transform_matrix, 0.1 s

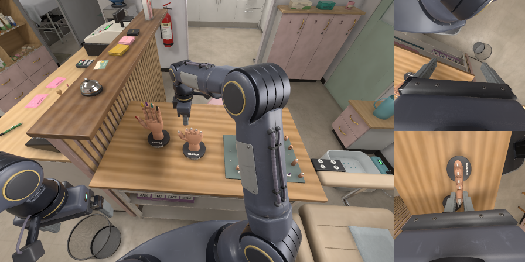R 542 -115 223, 0 0 -100, -95 32 0, 17. L 221 214 292, 0 0 -100, 0 100 0, 110. Camera 47 -20 738, 63 -18 -76, -27 -96 0
right matrix: -0.323 -0.947 0.000 0.542 -0.947 0.323 -0.002 -0.115 0.001 -0.001 -1.000 0.223; gripper: 0.017
left matrix: -1.000 0.000 -0.002 0.221 0.000 1.000 0.000 0.214 0.002 0.000 -1.000 0.292; gripper: 0.110

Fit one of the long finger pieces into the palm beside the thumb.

right matrix: -0.311 -0.951 -0.003 0.541 -0.950 0.311 -0.010 -0.118 0.011 -0.001 -1.000 0.211; gripper: 0.000
left matrix: -1.000 -0.002 -0.002 0.221 -0.002 1.000 0.000 0.214 0.002 0.000 -1.000 0.292
